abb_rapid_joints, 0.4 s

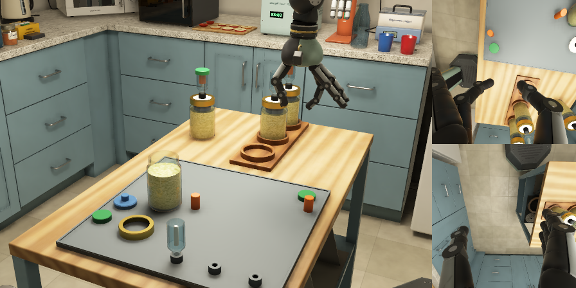R joints -36 135 38 111 -69 29 55, 491 -321 333, 0 0 -100, 0 100 0, 126, tips 0 -75 145, 23 74 147, 0 74 147, -23 74 147. L joints 125 52 -134 106 -72 13 -42, 502 364 231, -1 5 -100, 100 0 -1, 41, tips 0 33 145, 23 -103 129, 0 -26 147, -23 -102 129. Torso joints 840. Base. Camera 313 1489 615, 30 -87 -40, -94 -33 1
T_ROB_R: MoveAbsJ [-36.3,134.6,37.9,111.3,-69.0,29.1,54.6], vmax, fine, tool0;
T_ROB_R: g_MoveTo 126.1;
T_ROB_R: Set_thumb [0.0,-75.3,145.1];
T_ROB_R: Set_index [23.0,73.6,146.7];
T_ROB_R: Set_middle [0.0,73.6,146.7];
T_ROB_R: Set_ring [-23.0,73.6,146.7];
T_ROB_L: MoveAbsJ [124.6,52.1,-134.2,106.5,-71.9,13.4,-41.8], vmax, fine, tool0;
T_ROB_L: g_MoveTo 40.5;
T_ROB_L: Set_thumb [0.0,32.6,145.0];
T_ROB_L: Set_index [23.0,-103.0,128.9];
T_ROB_L: Set_middle [0.0,-25.6,146.6];
T_ROB_L: Set_ring [-23.0,-102.4,128.8];
Set_torso [839.6];
Set_base [0.0,0.0,0.0];

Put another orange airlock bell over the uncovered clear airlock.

T_ROB_R: MoveAbsJ [-36.4,134.7,37.9,111.2,-68.9,29.0,54.6], vmax, fine, tool0;
T_ROB_L: MoveAbsJ [117.8,67.0,-132.7,106.5,-72.2,4.0,-53.9], vmax, fine, tool0;
T_ROB_L: g_MoveTo 31.9;
T_ROB_L: Set_thumb [0.0,27.5,144.7];
T_ROB_L: Set_index [23.0,-102.0,128.9];
T_ROB_L: Set_middle [0.0,-20.6,146.2];
T_ROB_L: Set_ring [-23.0,-102.7,129.7];
